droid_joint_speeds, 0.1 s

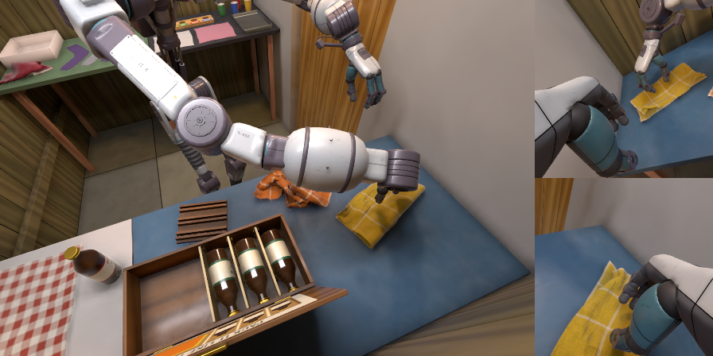R joints 79 2 -68 41 90 -62 -58, 827 157 60, -1 -1 -100, 8 100 -1, 45, tips 21 25 153, 30 91 155, 6 91 154. L joints 23 68 -18 129 40 -59 39, 588 333 201, 18 -2 -98, -97 17 -18, 45, tips 21 -25 153, 30 -91 155, 6 -91 154. Torso joints 539. Base. Camera 898 -389 717, -47 40 -79, 70 71 -6

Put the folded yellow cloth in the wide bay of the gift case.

[-0.09, -0.06, 0.04, -0.19, -0.01, 0.06, -0.19, 0.62, 0.000, 0.000, 0.000, 0.000, 0.000, 0.000, 0.000, 0.000, 0.000, -0.01, 0.01, 0.01, 0.00, 0.00, 0.00, 0.00, 0.62, 0.000, 0.000, 0.000, 0.000, 0.000, 0.000, 0.000, 0.000, 0.000, 0.000, 0.000, 0.000, 0.00]
